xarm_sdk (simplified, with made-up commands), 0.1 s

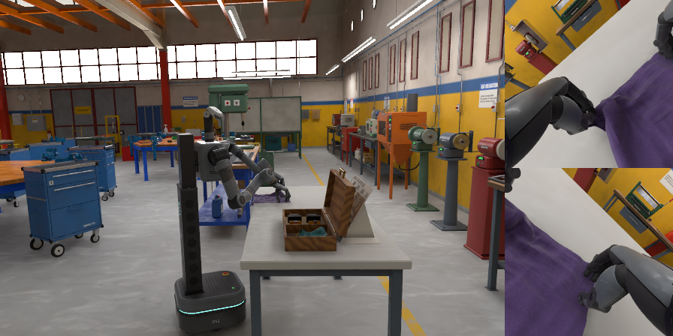R 529 -82 817, 3 0 -100, 98 -19 3, 30, tips 17 24 123, 26 71 125, 6 71 124, -13 40 67. L 583 124 852, 4 -1 -100, -95 32 -4, 0, tips 17 -47 120, 24 -55 124, 6 -53 123, -14 -43 56. Base. Camera -395 -2453 1429, 28 95 -15, 96 -29 -3
right.set_servo_cartesian([528.6, -82.0, 816.8, 178.6, -0.5, 78.8])
right.set_gripper_position(268)
right.move_thumb(16.9, 24.4, 123.0)
right.move_index(25.7, 71.2, 124.8)
right.move_middle(5.6, 71.2, 124.5)
right.move_ring(-13.1, 40.1, 66.9)
left.set_servo_cartesian([583.4, 123.9, 851.6, -177.8, 0.2, -108.9])
left.set_gripper_position(0)
left.move_thumb(17.1, -47.4, 120.0)
left.move_index(24.2, -55.1, 123.8)
left.move_middle(5.6, -53.3, 123.0)
left.move_ring(-13.6, -42.8, 56.2)
base.move(0.0, 0.0, 0.0)

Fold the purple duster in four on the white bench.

right.set_servo_cartesian([527.8, -81.9, 814.8, 178.5, -0.4, 78.8])
right.set_gripper_position(252)
right.move_thumb(17.3, 27.7, 123.0)
right.move_index(25.7, 67.8, 124.3)
right.move_middle(5.6, 68.2, 123.9)
right.move_ring(-13.1, 40.1, 65.7)
left.set_servo_cartesian([583.5, 123.9, 851.5, -177.8, 0.2, -108.9])
left.move_thumb(20.1, -62.4, 112.9)
left.move_index(23.3, -44.6, 119.8)
left.move_middle(5.6, -45.9, 118.7)
left.move_ring(-13.4, -42.3, 56.7)
base.move(0.3, 0.0, 0.0)
